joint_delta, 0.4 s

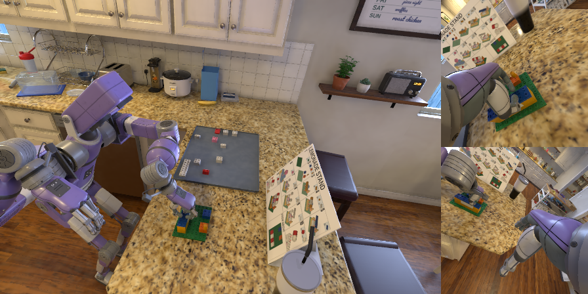R joints 141 81 -53 119 -84 108 -142, 382 -334 245, 0 0 -100, 100 0 0, 96, tips 15 -12 123, 21 106 124, 4 106 125, -13 107 122. L joints 130 -1 -88 76 60 -90 84, 584 -117 56, 0 0 -100, -99 -13 0, 2, tips 17 -34 106, 18 -60 108, 7 -43 73, -10 -40 65. Torso joints 340. Base. Camera 811 -610 782, -18 79 -58, 96 28 8

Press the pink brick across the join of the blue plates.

R501499500499500501500500 L529496508486526491484503t500502501i500499500m500500502r500499501 B500500500
